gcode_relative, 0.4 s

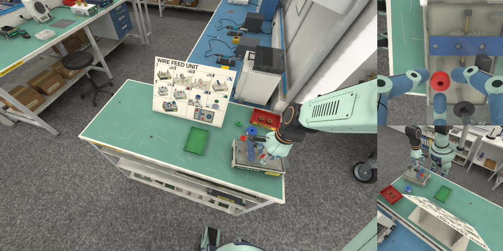R 380 17 947, 0 0 -100, 93 -37 0, 32, tips 0 -24 146, 21 12 147, -21 12 147. Base. Camera 41 232 1525, 55 18 -82, 31 -95 0

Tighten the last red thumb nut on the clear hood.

G91 G1 X0.0 Y0.0 Z0.0 A0.0 B-0.1 C51.1 S32.2
